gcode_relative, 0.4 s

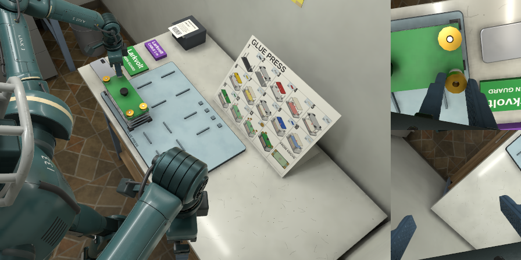R 404 -103 437, 0 0 -100, 0 100 0, 110. L 207 598 119, 0 0 -100, -15 99 0, 27. Base. Camera 393 -297 1054, 7 54 -84, 100 -8 4

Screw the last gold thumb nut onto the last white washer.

T2 G91 G1 X0.1 Y0.0 Z-4.1 A0.0 B0.0 C-37.4 S20.6
